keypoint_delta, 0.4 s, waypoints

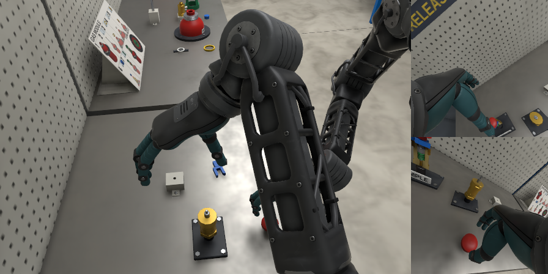R 145 744 476, -1 100 0, -95 -1 32, 61, tips 15 9 124, 24 85 125, 6 85 126, -10 40 66. L -51 370 331, 0 100 0, 100 0 8, 96, tips 15 12 123, 21 -106 124, 4 -106 125, -13 -107 122. Base. Camera 1669, -3 69 72, 100 5 0

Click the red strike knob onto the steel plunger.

R498542499501499500501500500t500500500i500500500m500501500r500500500 L500500500
